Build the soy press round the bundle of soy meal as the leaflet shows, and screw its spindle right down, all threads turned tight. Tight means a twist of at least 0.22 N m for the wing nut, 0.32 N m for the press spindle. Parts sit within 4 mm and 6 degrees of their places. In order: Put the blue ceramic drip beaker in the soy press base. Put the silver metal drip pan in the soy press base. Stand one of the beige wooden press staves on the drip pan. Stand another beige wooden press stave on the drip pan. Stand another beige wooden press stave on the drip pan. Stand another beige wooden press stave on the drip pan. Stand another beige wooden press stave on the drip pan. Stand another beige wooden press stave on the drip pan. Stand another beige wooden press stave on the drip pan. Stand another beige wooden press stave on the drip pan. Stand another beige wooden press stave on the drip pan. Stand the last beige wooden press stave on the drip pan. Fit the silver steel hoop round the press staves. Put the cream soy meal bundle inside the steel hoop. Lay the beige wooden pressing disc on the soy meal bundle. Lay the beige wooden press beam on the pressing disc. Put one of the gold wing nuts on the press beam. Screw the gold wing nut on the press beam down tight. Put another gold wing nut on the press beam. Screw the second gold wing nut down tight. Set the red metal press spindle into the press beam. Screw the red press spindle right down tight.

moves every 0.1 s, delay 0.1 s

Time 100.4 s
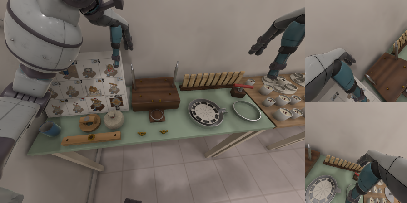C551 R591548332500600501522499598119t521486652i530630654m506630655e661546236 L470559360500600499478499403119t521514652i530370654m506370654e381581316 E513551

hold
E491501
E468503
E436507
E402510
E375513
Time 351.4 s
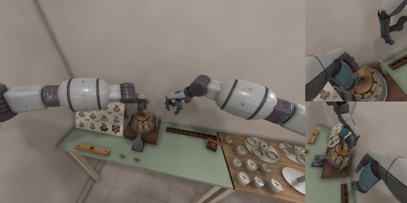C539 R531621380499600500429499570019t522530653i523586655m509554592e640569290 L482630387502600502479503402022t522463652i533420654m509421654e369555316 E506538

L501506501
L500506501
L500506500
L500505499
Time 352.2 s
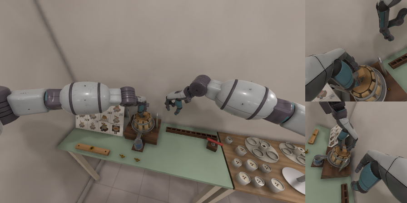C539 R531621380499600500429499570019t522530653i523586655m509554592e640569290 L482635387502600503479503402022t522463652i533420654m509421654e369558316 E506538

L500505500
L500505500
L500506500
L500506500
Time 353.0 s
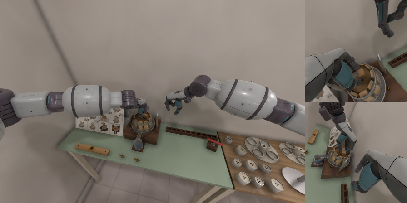C539 R531621380499600500429499570019t522530653i523586655m509554592e640568290 L482639387502600503479503402022t522463652i533420654m509421654e370560316 E506538

hold
hold
L500500500
hold
hold
hold
L500500500
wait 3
Lt503486496i499509497m499507498
Lt501496499i500503499m500502499
Lt500501500i500499500m500499500
hold
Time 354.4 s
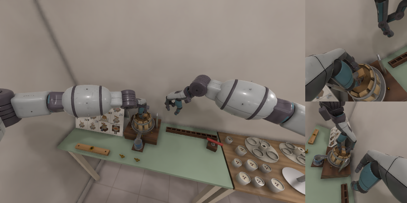C539 R531621380499600500429499570019t522530653i523586655m509554592e640569290 L482639387502600503479503402025t522465653i534420654m509420654e370560316 E506538

Li500499500m500499500
Lt500501500i500499500m500499500
Lt500503500i500497500m500497500
Lt500508500i500492500m500493500
Li500493500m500493500
hold
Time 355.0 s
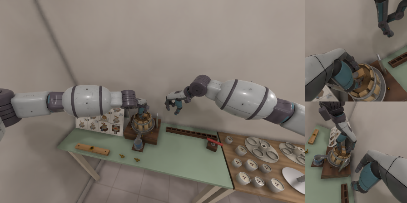C539 R531621380499600500429499570019t522530653i523586655m509554592e640569290 L482639387502600503479503402033t521469653i534415655m509416654e370560316 E506538

hold
Lt500500501
L500498500
L500492500
L499483500t500502500i500498500m500498500
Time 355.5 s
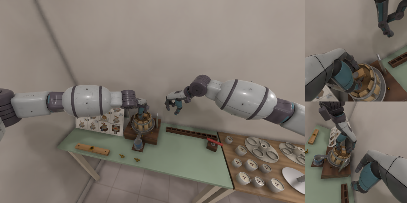C539 R531621380499600500429499570019t522530653i523586655m509554592e640569290 L482639387502600503479503402042t521473653i534411655m509411654e370560316 E506538

L497469499t500506500i500494500m500494501
L492460495e489480493
L477459489m500496500e477477481
L461470482e465482468
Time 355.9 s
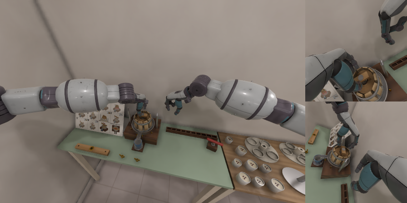C539 R531621380499600500429499570019t522530653i523586655m509554592e640568290 L480627386502600503479504402051t521478653i534406655m509406655e367555314 E506538

L449493477e460493458
L444516474e460503453
L444528476499500500500e464506452
L447534476e469506453
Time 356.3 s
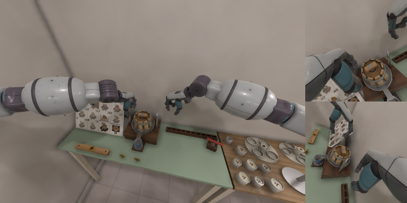C539 R531621380499600501429499570019t522530653i523586655m509554592e640569290 L461622378502600503479504402054t521479653i534405655m509405654e351551298 E506538

L449535477499500501500
L449534476
L449535476
L448535476499500500500
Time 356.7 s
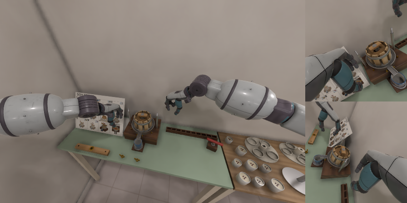C539 R531621380499600501429499570019t522530653i523586655m509554592e640568290 L439636367502600502478503402054t521479654i534405655m509405654e339554277 E506538

L448535477
L449536477499499500500
L450537477
L452539478499500501500
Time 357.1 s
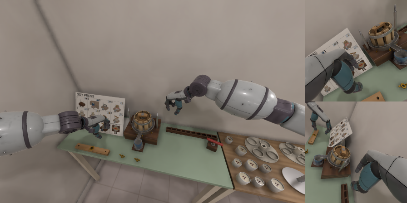C539 R531621380499600501429499570019t522530653i523586655m509554592e640569290 L417651357502600502479502402054t521479654i534405655m509405654e331553259 E506538

L455541480
L462541483
L475534489
L488524494
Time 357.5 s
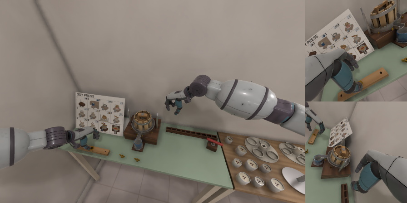C539 R531621380499600501429499570019t522530653i523586655m509554592e640569290 L400666349501600501479501402054t521479654i534405655m509405654e329553249 E506538

L496513498
hold
hold
hold
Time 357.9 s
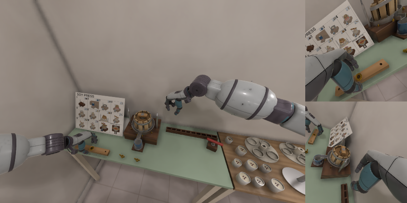C539 R531621380499600500429499570019t522530653i523586655m509554592e640568290 L395675347501600501479501402054t521479654i534405655m509405654e329554249 E506538

hold
hold
L500507501
L500515500t500496500i500502500m500502500
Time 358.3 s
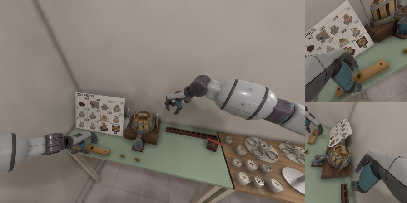C539 R531621380499600500429499570019t522530653i523586655m509554592e640569290 L395675347501600501479501402054t521479654i534405655m509405654e329554249 E506538

L500519500500499500500t500493500i500505500m500505500
L501517500i500505500
L500510500t500495500i500505500m500505500
Lt500496500i500505500m500505500
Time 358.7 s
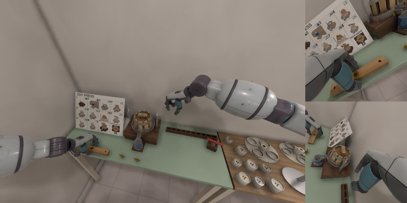C539 R531621380500600500429499570019t522530653i523586655m509554592e640568290 L395682347501600501480501402043t521473654i534409655m509409654e330556252 E506538

Lt500496500i500505500m500505500
Lt500495500i500505500m500505500
Lt500495500i500505500m500505500
Lt500495500i500505500m500505500
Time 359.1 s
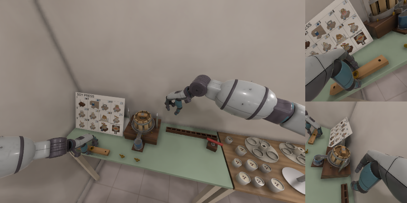C539 R531621380499600500429499570019t522530653i523586655m509554592e640568290 L395682347501600501480501402032t522468654i534415655m509415654e330557253 E506538

Lt500495498i500502499m500502499
Lt501485496i499506498m499506498
Lt502476493i498511497m499510496
Lt502475493i498512497m499511496
Lt503475492i499513496m499512495
hold
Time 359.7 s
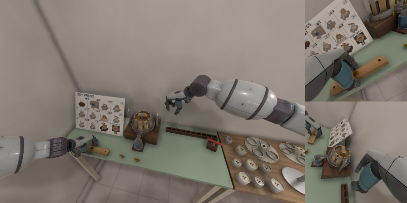C539 R531621380499600500429499570019t522530653i523586655m509554592e640569290 L395682347501600501480501402028t521465653i533417654m509416654e330557253 E506538

L501498500
L501491501i498513497
L504481502
L514468506
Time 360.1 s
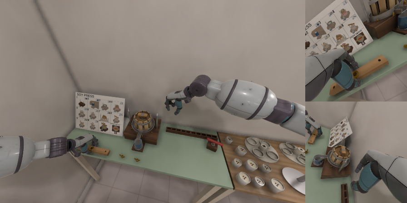C539 R531621380499600500429499570019t522530653i523586655m509554592e640569290 L395681347501600501480501402028t521465653i534417654m509417654e330556252 E506538

L527458511
L537454517500501501500e503495513
L543457519
L546459522
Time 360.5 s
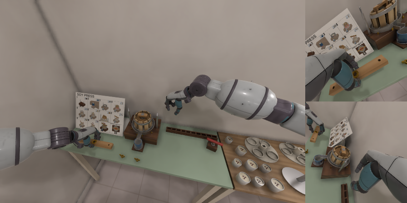C539 R531621380500600500429499570019t522530653i523586655m509554592e640569291 L405666351500600501479501402028t522465653i533417655m509417654e330554253 E506538

L548462521
L547463521
L548462521e514498539
L548463521
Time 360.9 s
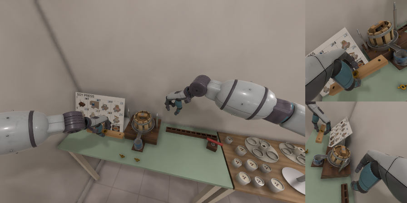C539 R531621380500600500429499570019t522530653i523586655m509554592e640569290 L424649360500600501479501402028t522465653i533417655m509417654e334555266 E506538

L548463522500501500500
L548463522
L547463521t502476492m500512496e525493543
L547464521e528491544
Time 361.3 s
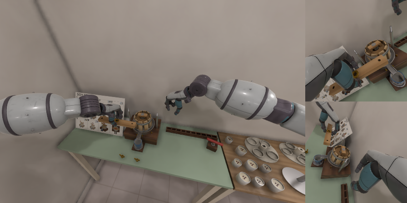C539 R531621380500600500429499570019t522530653i523586655m509554592e640568290 L445633369500600501478501402028t522465653i533417655m509417654e342553284 E506538

L548463522e529489543
L550467522e534490544
L550471522500501500500e537490542
L548488521e537496539
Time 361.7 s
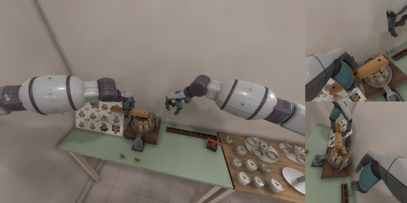C539 R531621380500600500429499570019t522530653i523586655m509554592e640569290 L465619379500600500478500402028t522465653i533417655m509417654e355549302 E506538

L542507519e535504534
L526520511
L510519505
L500512500
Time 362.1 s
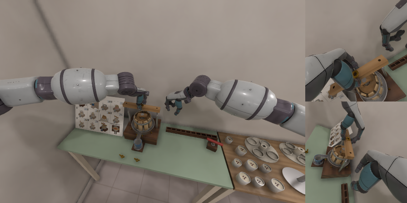C539 R531621380499600500429499570019t522530653i523586655m509554592e639569290 L482619386499600500477500403028t522465653i533417655m509417654e369550316 E506538

hold
hold
hold
hold
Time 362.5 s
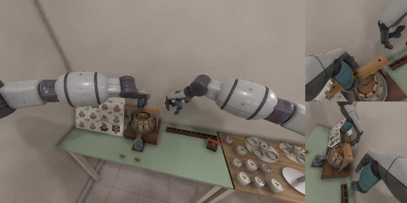C539 R531621380500600501429499570019t522530653i523586655m509554592e640568290 L482622386500600501477501403028t522465653i533417655m509417654e370552317 E506538

hold
hold
hold
hold
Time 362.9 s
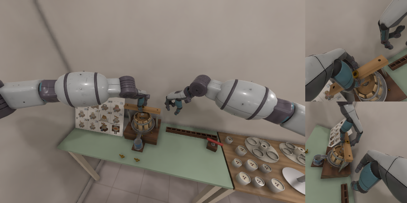C539 R531621380499600500429499570019t522530653i523586655m509554592e640568290 L482622386500600500477500403028t522465653i533417655m509417654e369552316 E506538

hold
hold
L499501501501500499500
L498502501501500498500
L498503501t501476493
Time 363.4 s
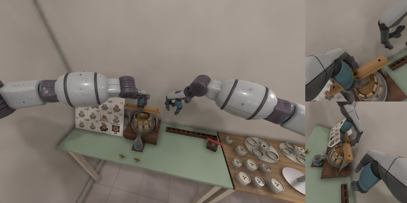C539 R531621380499600500429499570019t522530653i523586655m509554592e640568290 L482622386500600501477501403028t522465653i533417655m509417654e369552316 E506538

L500504500501500499500
L501505500
L500505500
L500505500
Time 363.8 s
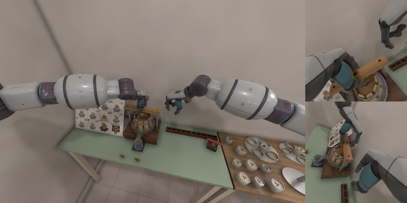C539 R531621380499600500429499570019t522530653i523586655m509554592e640568290 L482624387502600502478503403028t521465653i533417655m509417654e368553315 E506538

L500506500
L500506500
L500505500
L500505500
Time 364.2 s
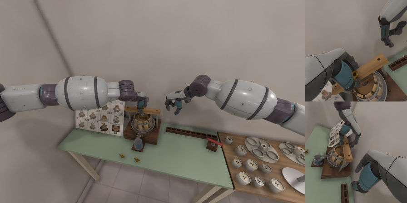C539 R531621380499600500429499570019t522530653i523586655m509554592e640569290 L482626387502600502478502403028t521465653i533417655m509417654e368555315 E506538

L500500500
hold
hold
hold
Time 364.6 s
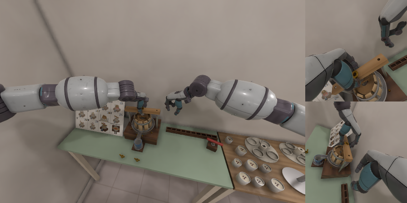C539 R531621380499600500429499570019t522530653i523586655m509554592e640569290 L482626387502600502478503403028t521465653i533417655m509417654e368555315 E506538

hold
hold
L500496500
L500491500
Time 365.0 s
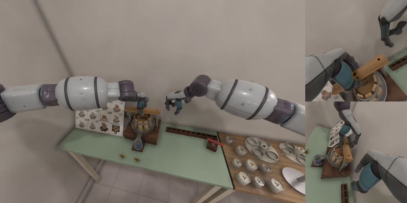C539 R531621380499600500429499570019t522530653i523586655m509554592e640568290 L482626386502600502478502403028t521465653i533417655m509417654e368555315 E506538

L500488501
L500485500
L500487499
hold
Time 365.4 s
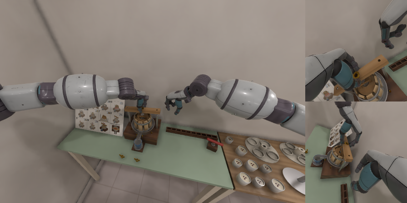C539 R531621380499600500429499570019t522530653i523586655m509554592e640568290 L482624386502600502478502403028t520466653i533417655m509417654e368554314 E506538

Lt502490497i500506499m500505499
hold
Lt499517507i502494503m500495505
Lt499514506i501497502m500497504
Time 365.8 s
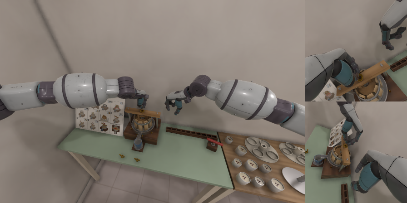C539 R531621380499600500429499570019t522530653i523586655m509554592e640569290 L482622387502600502478503403000t523443647i533429652m509430651e368553315 E506538

Lt499508505i501499502m500500503
Lt500498501i500503500m500504500
Lt500495500i500504500m500505500
Lt500495500i500505500m500505500
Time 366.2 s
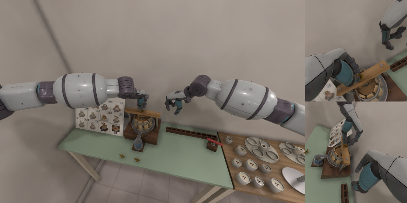C539 R531621380499600501429499570019t522530653i523586655m509554592e640569290 L482622387502600502478503403004t522453653i534428654m509429654e368553315 E506538

Ri500499500 L500500500t500503500i500500501m500498500
R498492499500499500500t500504500i500495500 L495494499t500508500i500495500m500493500
R495483497500497500500 L489487497
R480481490501489501500t500505500i501494500 L471487492
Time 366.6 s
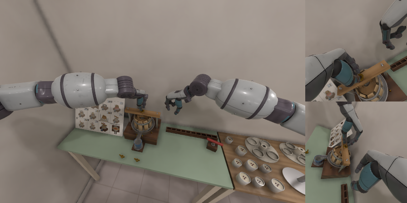C539 R531620379499600500428499570018t522531653i523585655m509554592e640568290 L481621386502600502478502403005t522454653i534429655m509429654e367553314 E506538

R462489481501478501500t500504500i501495500 L451494487e465493465
R449505476500471501500t500504500 L438503484499499501500e458495455
R445519475500469501500t500501500 L434509484e460498451
R446530475500470502500t500505499i500494499m500500498 L435515484e462501448
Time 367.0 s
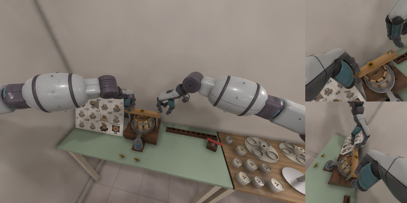C539 R515617372498600501410498543008t522537653i524578655m509554593e635569296 L460619381501600502478502402014t522459653i534425655m509424654e354550302 E506538

R449535475499470502500t500502500i500499500m500500501 L437516484498500500500e466500447
R451535476499471502500i500501500m500500501 L439516484e471499448
R450534475500471502500 L439518485499499501500
R449536474499471502500 L440526484
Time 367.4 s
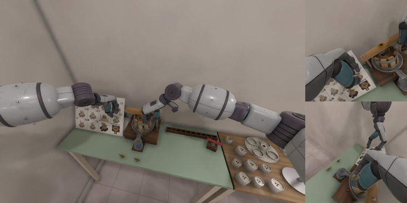C539 R496629362496600500400496505005t522539653i524576655m509554593e620578305 L437624375501600501478501402014t522459653i534425655m509424655e339550279 E506538

R449535476499471501500 L444528486
R449535477499471501500e444521521 L460527490
R450536476499471501500e441520519 L479524495
R451537476499471501500e437520515 L493514499
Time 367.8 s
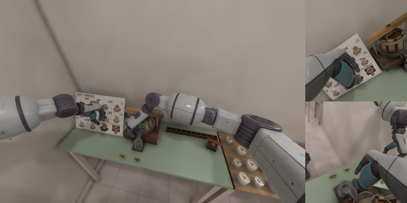C539 R471647350494600496409493458006t522539653i524577655m509554593e599589314 L414637369501600500479500402014t522459653i534425655m509424654e332551262 E506538

R453537477499472501500e434519511 L498505500
R455539479499474501500e434518507
R459542480499477500500e436518502
R471537485500484500500e452514499
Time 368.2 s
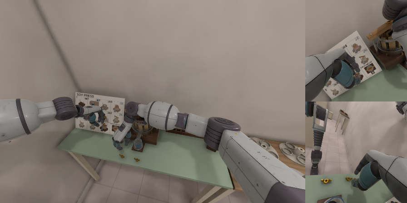C539 R452663341495600492433491426006t522539653i524578655m509554593e571598319 L412639368500600500479500402014t522459653i534425655m509424655e332551261 E506538

R485527492500491500500e472509497
R496515498
R500506499
R500500500501500500500
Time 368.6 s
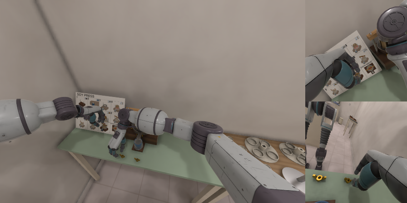C539 R446673338496599491443490419006t522539653i524578655m509554593e557603318 L412640368500600500479500402014t522459653i534425655m509424654e332551261 E506538

R500500500
hold
hold
hold
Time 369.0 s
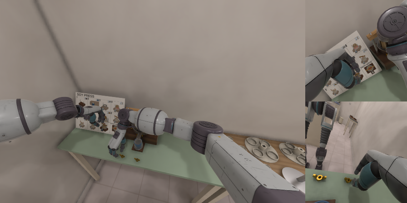C539 R446673338496600491443491419006t522539653i524578655m509554593e557603318 L412640369500600500479500402014t522459653i534425655m509424654e332551261 E506538

hold
R500507501
R499515502t500502500i500499500
R499519501t499505500i500496500
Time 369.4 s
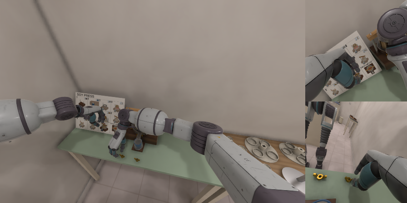C539 R445675338496600491443491419006t522539653i524578655m509554593e556603318 L412639369500600500479500402014t522459653i534425655m509424655e332551261 E506538

R500517501
R500511500t499505500i500495500
Rt500505500i500495500
Rt500505500i500495500
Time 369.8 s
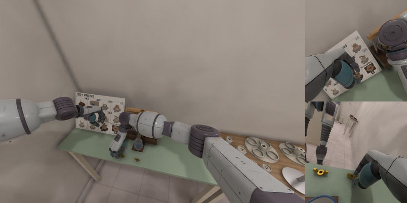C539 R445681338496600491443490419000t521545653i524573655m509554593e554607316 L412639369500600500479500402014t522459653i534425655m509424654e332551261 E506538

Rt501505500i501495500
Rt501505500i501495500
Rt501503499i501497499
Rt501508497i501492497m500500497
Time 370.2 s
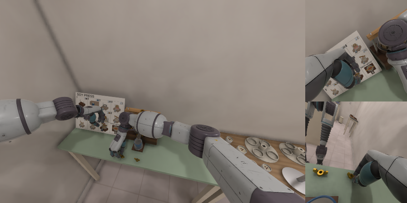C539 R445681338496600491443491419000t521548654i525569656m509554593e554606316 L412639369500600500479500402014t522459653i534425655m509424655e332551261 E506538

Rt501513495i502487495m500499496
R500499500t501514495i502487495m500499496
R500494500t501512496i502488496m500500496
R500488500t501507498i501492498m500500496
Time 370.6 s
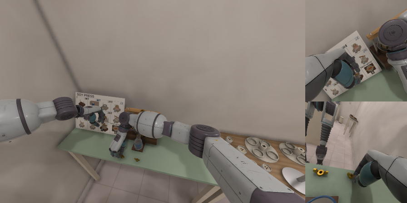C539 R445681338496600491443491419000t521550653i525568655m509553589e554606316 L412639369500600500479500402014t522459653i534425655m509424654e332551261 E506538

R500485500t501506498i501494498m500500496
R500486500m500500496e504492505
R500492500m500500496
R500497501m500500497
